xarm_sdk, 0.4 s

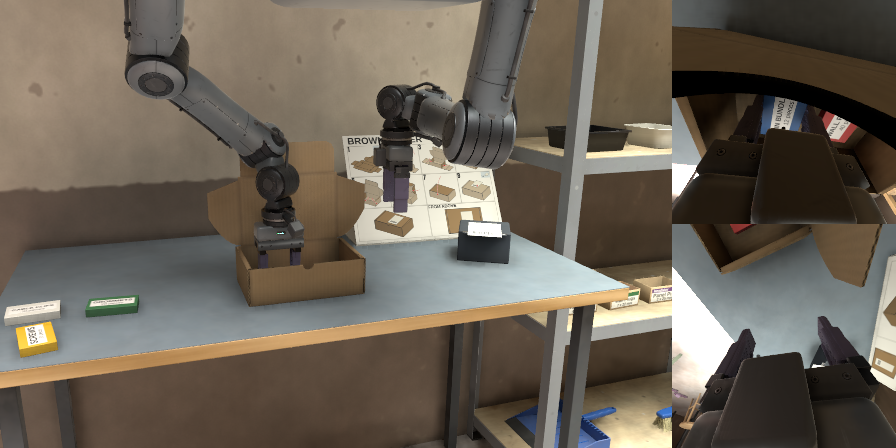R 394 -208 172, 0 0 -100, 98 -18 0, 91. L 398 47 21, 0 0 -100, -1 -100 0, 54. Base. Camera -779 305 467, 92 -30 -26, -31 -95 0
right.set_servo_cartesian([393.8, -207.6, 172.1, -179.9, 0.0, 79.6])
right.set_gripper_position(825)
left.set_servo_cartesian([398.4, 46.5, 20.9, -179.8, 0.1, -0.8])
left.set_gripper_position(492)
base.move(0.0, 0.0, 0.0)

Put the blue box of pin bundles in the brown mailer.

right.set_servo_cartesian([394.0, -207.6, 172.1, -179.9, 0.0, 79.6])
left.set_servo_cartesian([398.6, 46.6, 18.7, -179.8, 0.1, -0.8])
left.set_gripper_position(592)
base.move(0.1, 0.0, 0.0)
